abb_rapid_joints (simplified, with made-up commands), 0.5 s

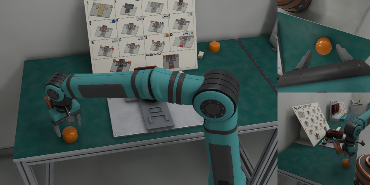R joints -57 9 100 0 71 30, 427 561 59, 0 0 -100, -45 89 0, 80. Base. Camera -447 483 1035, 71 -17 -68, -23 -97 1
MoveAbsJ [-56.9,8.6,100.4,-0.2,70.8,30.4], v10, fine, tool0;
g_MoveTo 80.1;
Set_base [0.0,0.0,0.0];

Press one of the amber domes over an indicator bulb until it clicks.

MoveAbsJ [-56.9,9.7,103.5,-0.2,66.5,30.4], v100, fine, tool0;
Set_base [0.0,-0.1,0.0];
